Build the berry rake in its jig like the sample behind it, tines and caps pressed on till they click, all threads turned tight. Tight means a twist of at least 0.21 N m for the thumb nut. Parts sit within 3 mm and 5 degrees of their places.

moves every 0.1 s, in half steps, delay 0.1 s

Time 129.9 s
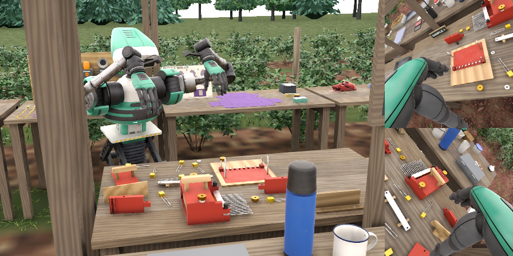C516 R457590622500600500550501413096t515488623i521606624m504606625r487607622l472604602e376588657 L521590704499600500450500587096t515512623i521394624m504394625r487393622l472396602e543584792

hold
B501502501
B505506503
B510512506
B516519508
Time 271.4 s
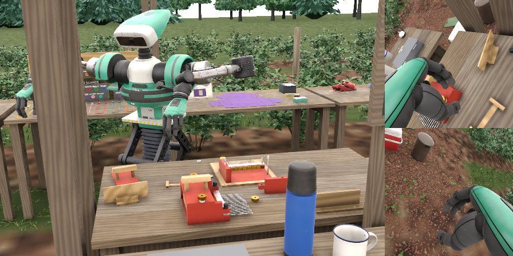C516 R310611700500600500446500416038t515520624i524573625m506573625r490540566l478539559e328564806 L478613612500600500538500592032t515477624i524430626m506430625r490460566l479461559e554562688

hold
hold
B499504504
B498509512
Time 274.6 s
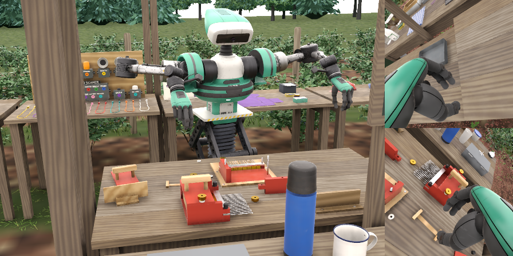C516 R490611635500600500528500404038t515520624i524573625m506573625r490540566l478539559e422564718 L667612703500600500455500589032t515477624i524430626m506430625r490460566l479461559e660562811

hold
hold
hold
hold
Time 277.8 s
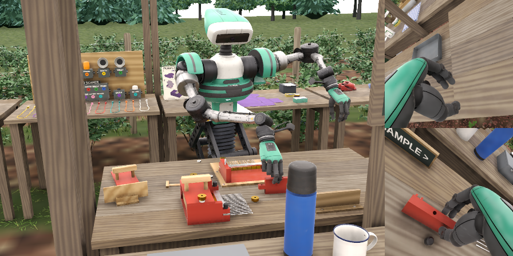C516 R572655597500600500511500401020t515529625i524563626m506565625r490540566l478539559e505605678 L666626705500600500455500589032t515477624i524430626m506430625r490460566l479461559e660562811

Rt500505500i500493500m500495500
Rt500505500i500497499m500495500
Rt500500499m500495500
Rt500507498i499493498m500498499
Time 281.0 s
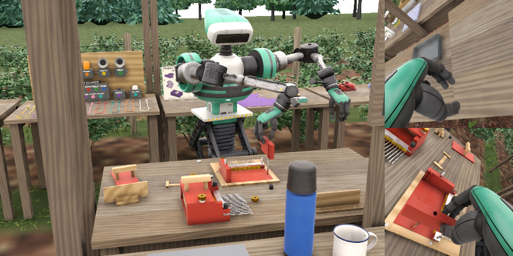C516 R572631643498600499400498492010t514533624i524558626m506559625r490542556l478542551e522568678 L666626705500600500455500589032t515477624i524430626m506430625r490460566l479461559e660562811

hold
hold
R502500498496502501500t506526489i497483493r500501499
R502500498494502501500
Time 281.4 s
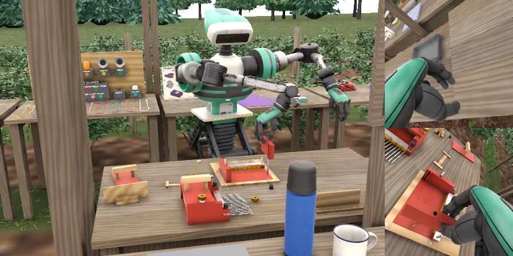C516 R572631643498600498400498492010t514533624i525558626m506559625r490542556l478542551e523568678 L666626705500600500455500589032t515477624i524430626m506430625r490460566l479461559e660562811

R502500498494502501500
hold
R500502500
R500506500
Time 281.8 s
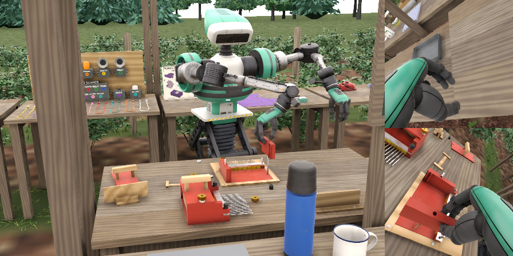C516 R572632643498600496400498493010t515533624i526557626m506559625r490543556l478542550e523568678 L666626705500600500455500589032t515477624i524430626m506430625r490460566l479461559e660562811

R500510500
R500508500
hold
R500506500 L500500500
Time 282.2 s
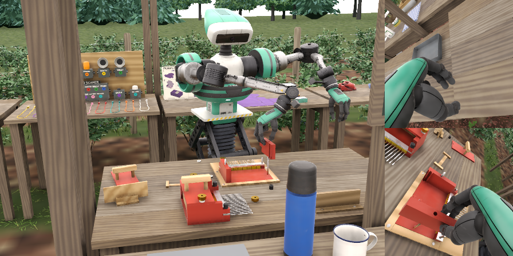C516 R572633643498600496400498493010t515533624i526557626m506559625r490543556l478542550e523569678 L666626705500600500455500589032t515477624i524430626m506430625r490460566l479461559e660562811

hold
hold
hold
R500502498
R500498498
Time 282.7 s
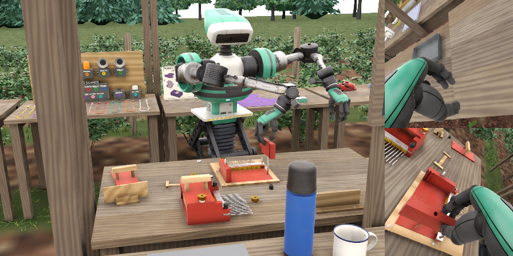C516 R572633643498600495400498493010t515533624i526557626m506559625r490543556l478542550e523569678 L666626705500600500455500589032t515477624i524430626m506430625r490460566l479461559e660562811

R500490500t506527490i494483493
R500484500e500484502
R500484500e504486501
Re504492501
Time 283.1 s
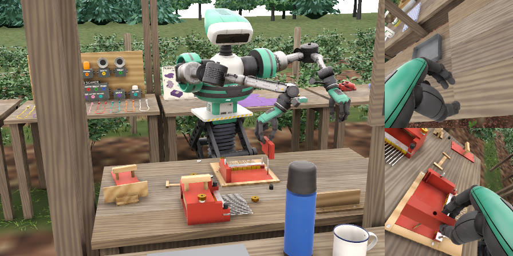C516 R572630643498600496400498493010t516533625i524558626m506559625r490543556l478542550e523567678 L666626705500600500455500589032t515477624i524430626m506430625r490460566l479461559e660562811

hold
hold
hold
R498500500500496498500
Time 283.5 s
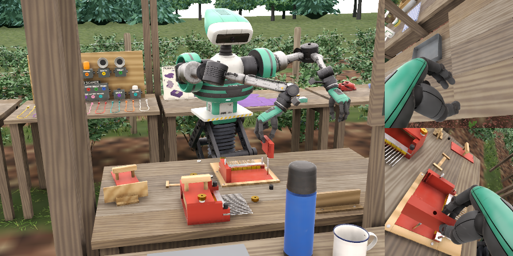C516 R572630643498600496400498493010t516533625i524558626m506559625r490543556l478542550e523567678 L666626705500600500455500589032t515477624i524430626m506430625r490460566l479461559e660562811

R498498502499492496500
R498500500
R498502500
R498508500
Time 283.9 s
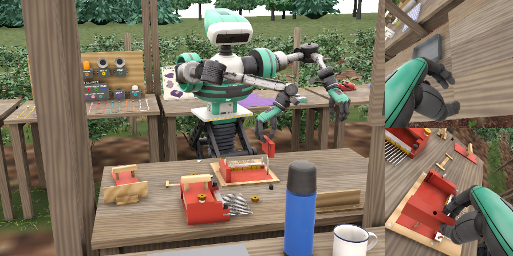C516 R572631643500600496401499489010t516533625i524558626m506559625r490543556l478542550e521566677 L666626705500600500455500589032t515477624i524430626m506430625r490460566l479461559e660562811

R500512500
R500512500
R500510500t505526490i496483493m500491496
hold
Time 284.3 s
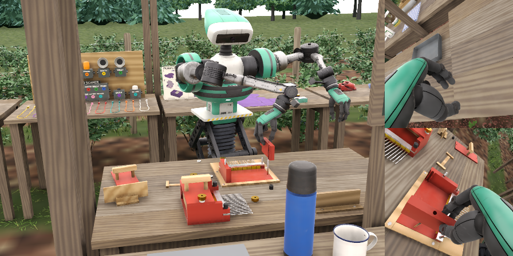C516 R572633643500600496401499489011t516533625i524558626m506559625r490543556l478542550e522568677 L666626705500600500455500589032t515477624i524430626m506430625r490460566l479461559e660562811

hold
hold
hold
hold
R500514500500496500500
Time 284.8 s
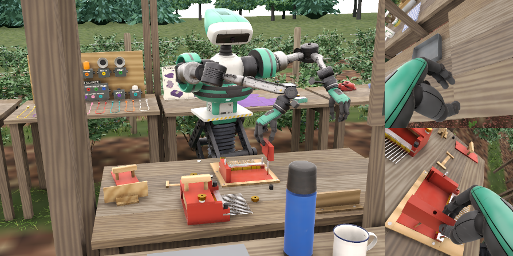C516 R572633643500600496401499489011t516533625i523558626m507559625r490543556l478542550e522568677 L666626705500600500455500589032t515477624i524430626m506430625r490460566l479461559e660562811

R500532502t504527489
R498546502500496500500
R500546500
R500542500e506516503
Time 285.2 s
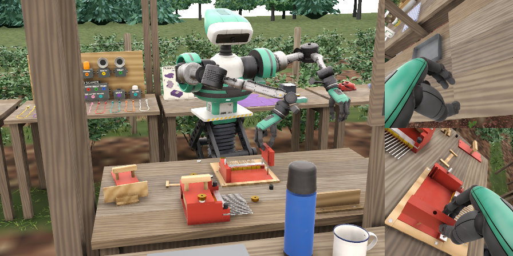C516 R572641643500600496401499487010t516533625i523558626m507559625r490543556l478542550e522572677 L666626705500600500455500589032t515477624i524430626m506430625r490460566l479461559e660562811

R500538500
R498528500
R498520500
R500510500
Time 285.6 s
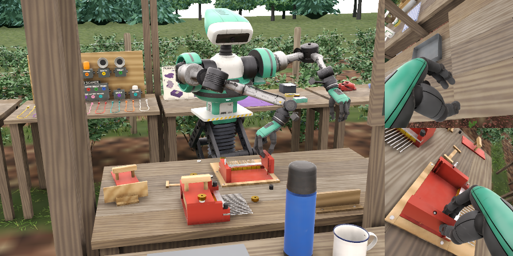C516 R572647643500600496401499487010t516533625i523558626m507559625r490543556l478542550e523574678 L666626705500600500455500589032t515477624i524430626m506430625r490460566l479461559e660562811

hold
hold
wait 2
R500500500496500501500
R500502500494502501500
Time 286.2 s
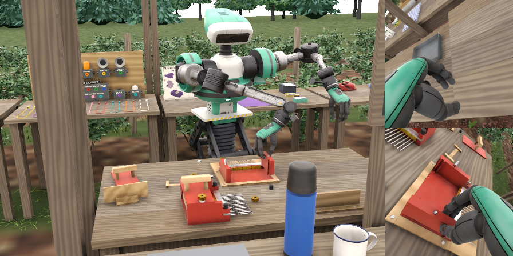C516 R572648643500600495401499487010t516533625i523558626m507559625r490543556l478542550e523575678 L666626705500600500455500589032t515477624i524430626m506430625r490460566l479461559e660562811

R500510500
R500518500
R500522500
R500520500
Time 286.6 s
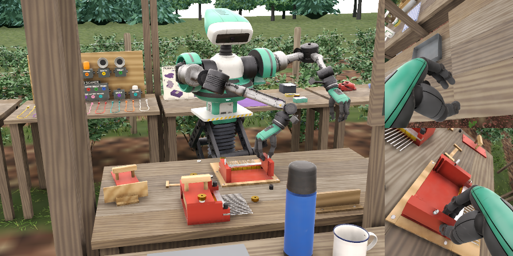C516 R572651643499600493401498488010t516533625i523558626m507559625r490543556l478542550e524577678 L666626705500600500455500589032t515477624i524430626m506430625r490460566l479461559e660562811

R500514500502500500500
R500508500
R500504500502500500500
Rt503527489
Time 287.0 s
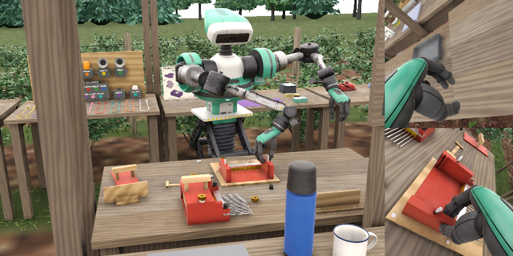C516 R572653643499600494401499488010t515533625i523558626m507559625r490543556l478542550e525578679 L666626705500600500455500589032t515477624i524430626m506430625r490460566l479461559e660562811

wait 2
R498500500t502514496i499491497m499495498
Rt501500500i500499500m500499500
R500500500t500499500i500501500m500501500
R500498500t500499500i499502500m500502500
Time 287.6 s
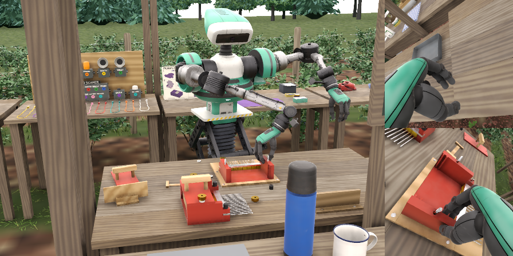C516 R572653643499600494401499488014t515531625i524559627m507560625r490543556l478542550e524578678 L666626705500600500455500589032t515477624i524430626m506430625r490460566l479461559e660562811

R500496500t500499500i499502500m500502500
R500486500t500498500i500503500m500503500
R498464500t500492499i500509499m500508500r500498504l500499503
R487442496500496500500i500510499m500509500
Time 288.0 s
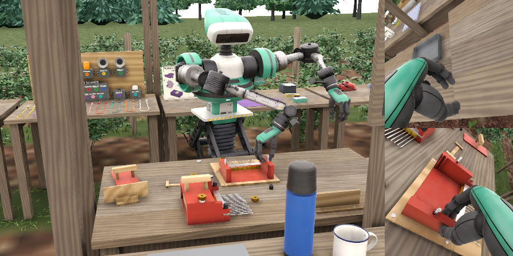C516 R572650643499600495401499488020t515529625i523563626m507564625r490543556l478542551e524576678 L666626705500600500455500589032t515477624i524430626m506430625r490460566l479461559e660562811

R453432480500482502500r500498507l501498506e442444475
R417436464500468502500t500498500i501503500m500503500r500499505l500499503e405430468
R389456454502460502500r500500504
R377476449502456502500r500500502l500500502
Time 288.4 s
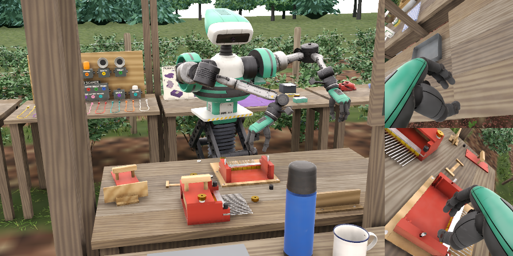C516 R558638637500600495405498470033t515523624i524571626m507570625r490540563l478540556e507564673 L666626705500600500455500589032t515477624i524430626m506430625r490460566l479461559e660562811

R372490448502454504500r500500502
R372494448502452504500r500500502e363472501
R374498448502452504500l500500502e367474515 Le500498498
R374496448500452502500r500500501e364484527
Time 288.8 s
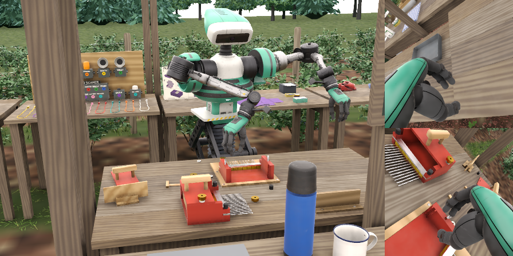C516 R530637625500600496422497437033t515523624i524571626m507571625r490541565l478540558e480559672 L666626705500600500455500589032t515477624i524430626m506430625r490460566l479461559e660561811

R374500448500452502500l501500501e359514536
R374496448500452502500e357532549
R370498448502454502500l501499501e366542559
R370496446502454502500e384536567
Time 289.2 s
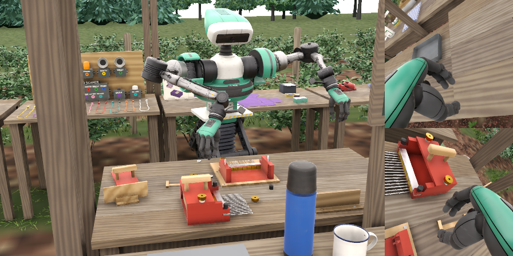C516 R508637616500600497444498417033t515523624i524571626m507571625r490540566l479539559e452563682 L666626705500600500455500589032t515477624i524430626m506430625r490460566l479461559e660561811

R372496446500452502500e400534569
R374496448500452502500e418536571
R372498448500452502500
R372498448500452502500
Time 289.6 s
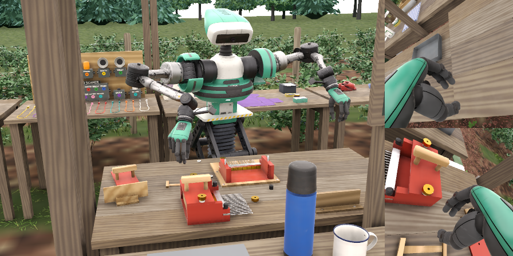C516 R482636606500600499474499404033t515523624i524571626m507571625r490540566l479539560e435570695 L666626705500600500455500589032t515477624i524430626m506430625r490460566l479461559e660562811

R372496446500452500500
R374498448502452500500
R379504449502454500500
R385508452500454502500
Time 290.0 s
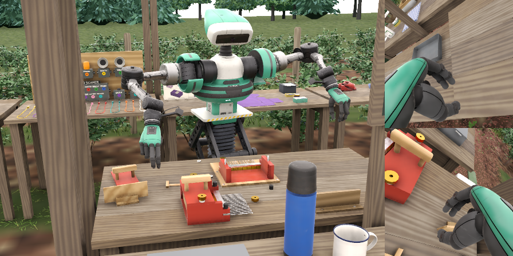C516 R457636596501600500506500400033t515523624i524571626m507571625r490540566l479539560e431573700 L666626705500600500455500589032t515477624i524430626m506430625r490460566l479461559e660561811

R398520457498460502500
R413532463498466500500
R427544469500472500500
R451554478500480500500
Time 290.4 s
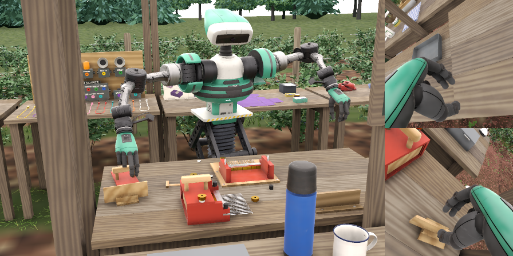C516 R439642588500600500529500404033t515523624i524571626m507571625r490540566l479539560e438576692 L666626705500600500455500589032t515477624i524430626m506430625r490460566l479461559e660561811

R476558489500488500500
R492542497
hold
hold
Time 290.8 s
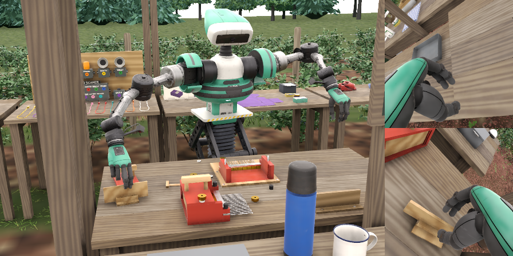C516 R435650587500600500534500406033t515523624i524571626m507571625r490540566l479539560e443581687 L666626705500600500455500589032t515477624i524430626m506430625r490460566l479461559e660561811

R500498500
hold
hold
R500508502t500505500i500494500m500495500
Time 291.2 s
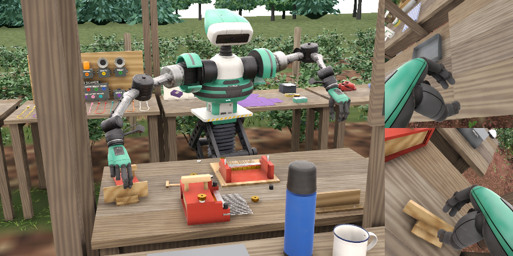C516 R435650587500600500534500406033t515523624i524571626m507571625r490540566l479539560e443581687 L666626705500600500455500589032t515477624i524430626m506430625r490460566l479461559e660561811

R502514502
R502518502t500505500i500493499m500495500
R502516500t500504500i500493499m500495500
R500512500t500504500i500494500m500495500
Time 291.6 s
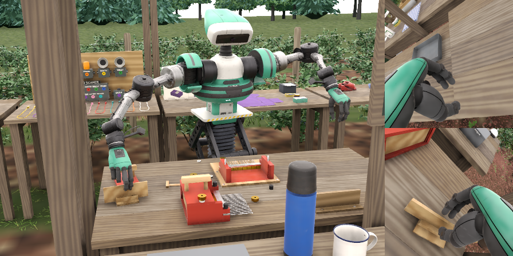C516 R436653587500600500534500406020t515529624i524563625m507565625r490540566l479539560e444583687 L666626705500600500455500589032t515477624i524430626m506430625r490460566l479461559e660561811

R500504500t500504500m500495500
Rt500504500i500496500m500495500
Rt500504500i500494500m500495500
Rt500504500i500494500m500495500
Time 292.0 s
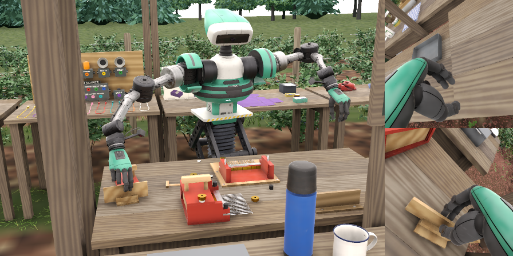C516 R436654587500600500534500406009t515533624i524557626m507558625r490540566l479539560e444583687 L666626705500600500455500589032t515477624i524430626m506430625r490460566l479461559e660561811

Rt500504500i499494500m500495500
Rt500505500m500495500
Rt500502499i499498499m500499499
Rt501509497i499495498m499497498r500500499l500501499
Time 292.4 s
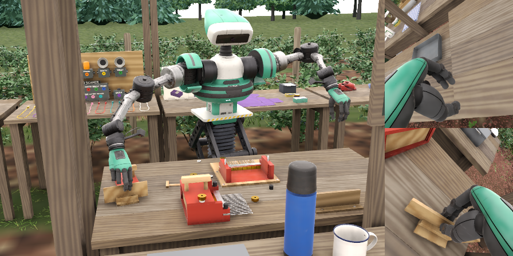C516 R436654587500600500534500406004t515535625i524553626m507554626r490540566l479539560e444583687 L666626705500600500455500589032t515477624i524430626m506430625r490460566l479461559e660561811

Rt501516494i498492496m499494496r500500497l500500497
Rt502520492i498490496m499492496l501500497
Rr500500497l501500497
Ri497490496m499492496r500500497l501501497
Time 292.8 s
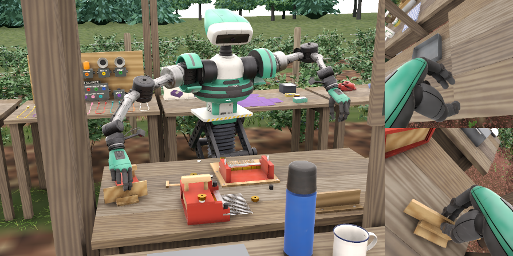C516 R436654587500600500534500406001t515537624i524553626m506554625r490540563l479539557e444583687 L666626705500600500455500589032t515477624i524430626m506430625r490460566l479461559e660561811

Rt502518493i497489496m499491496
R500488500r500500497l500500498
R500468500r500500497l500500498
R517446506500502500500
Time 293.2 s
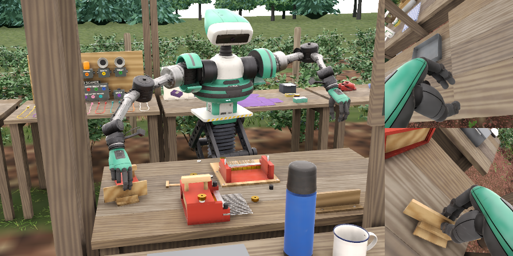C516 R436650587500600500534500406001t515537624i524552626m505554625r490540559l479540553e443582687 L666626705500600500455500589032t515477624i524430626m506430625r490460566l479461559e660561811

R553430517500504500500r500501497l500501498
R588434529498506500500
R615454536498506500500e459468544
R628474540500508500500e476480529
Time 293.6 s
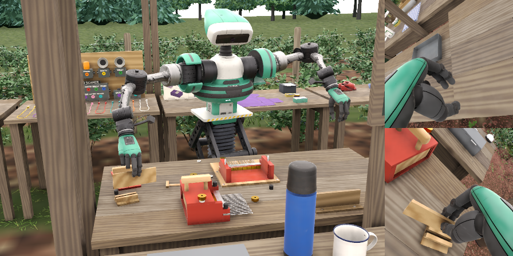C516 R451640592500600499531499405001t515537624i524552626m505554625r491541557l479541552e434575696 L666626705500600500455500589032t515477624i524430626m506430625r490460566l479461559e660561811

R634484541500508500500r499501499l500501499e488486514
R634486541500508500500
R634486541500508500500
R634484541500508498500
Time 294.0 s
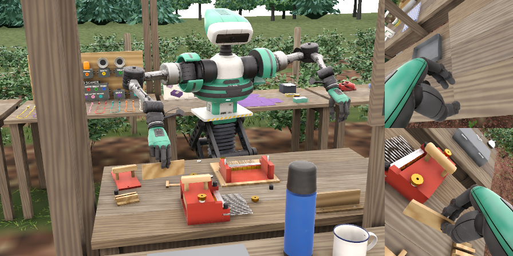C516 R477637599499600499526499403001t515537624i524552626m505554625r490542556l478542551e433572697 L666626705500600500455500589032t515477624i524430626m506430625r490460566l479461559e660561811

R632486542500508498500
R632486542500510498500e530480466
R632486542500510500500
R632484542500508500500
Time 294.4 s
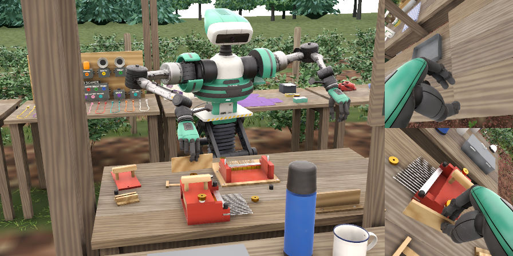C516 R504634607500600498520498402001t515537624i524552626m505554625r490542556l478542551e439569691 L666626705500600500455500589032t515477624i524430626m506430625r490460566l479461559e660561811

R634486541500508498500
R632488542500508498500e572478448
R632486542498508500500e582478449
R632490542498508500500e594478450
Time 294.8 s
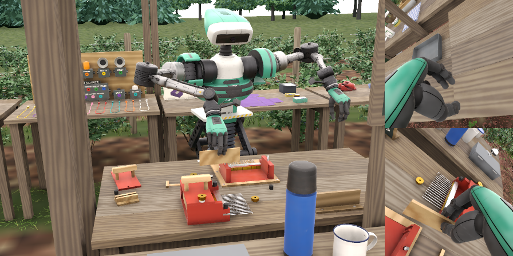C516 R530631615500600497514497401001t515537624i524552626m505554625r490542556l478542551e453565681 L666626705500600500455500589032t515477624i524430626m506430625r490460566l479461559e660561811

R630500542500508500500e601488455
R609516534500508498500e590500464
R572536523e564508478
R534542512i497489495r500501499
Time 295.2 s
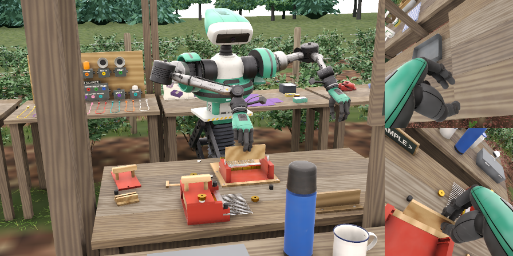C516 R552634622500600497509497400001t515537624i524552626m505554625r490542556l478542551e470565673 L666626705500600500455500589032t515477624i524430626m506430625r490460566l479461559e660561811

R510522503
hold
hold
hold
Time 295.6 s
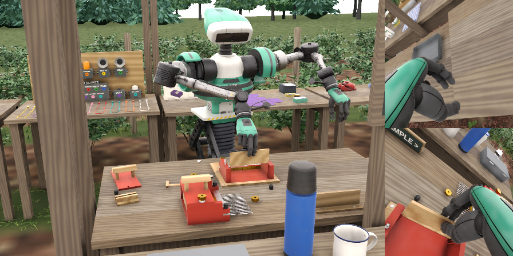C516 R553637622500600497509497401001t515537624i525551625m505554625r490543556l478542551e472565673 L666626705500600500455500589032t515477624i524430626m506430625r490460566l479461559e660561811

hold
hold
R500500500498504500500
R500500500494506501500
R500502500494506501500
